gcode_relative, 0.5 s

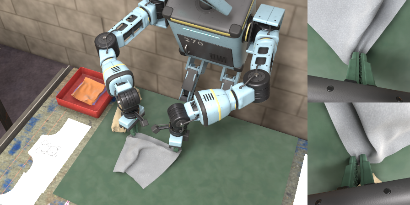R 599 -114 870, 0 3 -100, 99 -17 -1, 7. L 612 86 892, -1 -3 -100, -96 -26 2, 2. Base. Camera 1402 425 2158, -58 -31 -75, -44 90 -3

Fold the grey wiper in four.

T1 G91 G1 X-0.4 Y-0.1 Z11.0 A0.3 B0.4 C0.5 S7.2
T2 G91 G1 X-0.8 Y1.4 Z7.2 A0.0 B0.0 C-3.0 S4.5
